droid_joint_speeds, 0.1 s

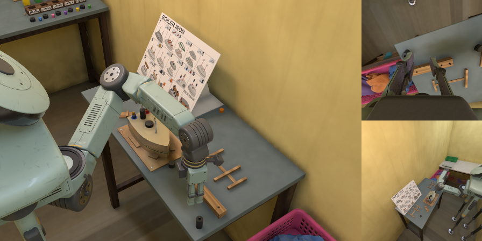R joints -40 111 71 124 61 94 -70, 542 -164 104, 0 2 -100, 31 95 1, 38. Torso joints 604. Base. Camera 122 -726 1023, 41 62 -67, 83 -55 0

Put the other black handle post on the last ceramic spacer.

[0.39, -0.07, 0.19, -0.05, 0.18, -0.10, -0.20, 0.68, 0.000, 0.000, 0.000, 0.00]
